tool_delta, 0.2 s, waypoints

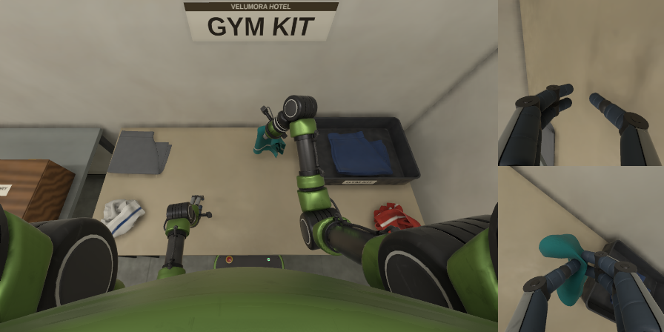R 96 690 498, 1 84 54, 74 -36 56, 0, tips 0 -9 144, 12 9 146, -12 8 145. L -227 956 273, 7 74 67, 0 67 -74, 24, tips 0 21 145, 12 -20 146, -12 -20 146. Base. Head 0 64. Camera 1028, 0 90 44, 100 0 0

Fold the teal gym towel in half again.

R492543511494505481500t500529482i500478488m500478488 L500500500500500500499t500500500i500500500m500500500 B500500500
